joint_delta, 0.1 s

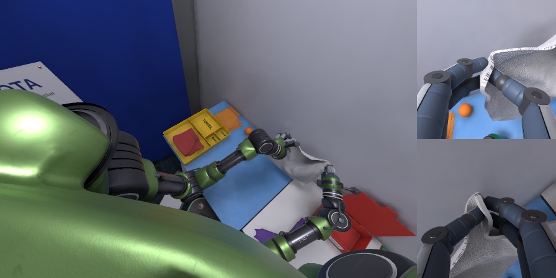R joints 40 -18 119 -90 47 -107, 508 -401 287, 86 -17 -49, -52 -38 -77, 0, tips 0 -8 145, 12 5 147, -12 5 148. L joints -40 11 111 24 -76 55, 548 -184 349, 82 -40 -40, -56 -66 -50, 0, tips 0 6 145, 12 -6 147, -12 -7 143. Torso joints 725. Base. Camera 93 26 933, 45 21 -87, 42 -91 0

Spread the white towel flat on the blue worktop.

R531506516487586429501t500523486i500481490m500479489 L505489507521529510500t500482490i500519490m500510496 B500500500
